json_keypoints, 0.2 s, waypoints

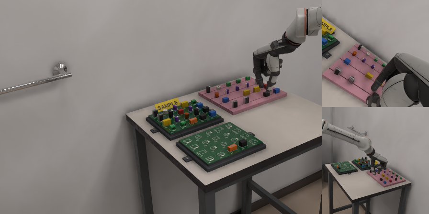R 758 -96 77, 4 1 -100, 100 2 4, 4, tips 22 48 177, 22 84 178, 9 62 106, -14 57 94, -31 56 85. Base. Camera -234 803 654, 81 -39 -44, -46 -88 -8
{"arm": {"points": [753.4, -97.9, 196.4, 746.2, -96.6, 76.0, 769.8, -96.1, 77.0], "thumb": [21.6, 48.1, 176.6], "index": [22.4, 84.2, 177.7], "middle": [8.9, 61.9, 105.6], "ring": [-14.4, 57.3, 94.0], "little": [-30.5, 55.6, 84.6]}, "base": [0.0, 0.0, 0.000]}

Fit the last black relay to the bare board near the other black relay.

{"arm": {"points": [771.0, -123.4, 195.0, 765.1, -122.8, 74.6, 788.9, -122.3, 75.8], "index": [22.1, 84.8, 177.8], "middle": [8.8, 61.7, 105.6], "ring": [-14.4, 57.3, 94.2], "little": [-30.2, 55.7, 84.6]}, "base": [-0.1, 0.0, 0.000]}
